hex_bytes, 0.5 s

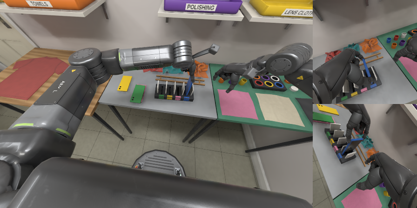R 314 385 354, 0 100 0, -43 0 90, 50, tips 15 2 125, 15 91 126, 7 44 74, -10 41 66, -21 39 60. L 186 385 418, 40 92 -6, -12 -1 -99, 43, tips 15 -8 124, 14 -87 125, 6 -45 62, -10 -43 56, -22 -42 51. Base. Head 8 54. Camera 555, -1 85 53, 100 1 0

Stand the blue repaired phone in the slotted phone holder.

8008008008008008007998008008008008008008008008008008008008008008008017FD82C8227F97EFB63800800800800800800800800800800800800800800800800800800800800
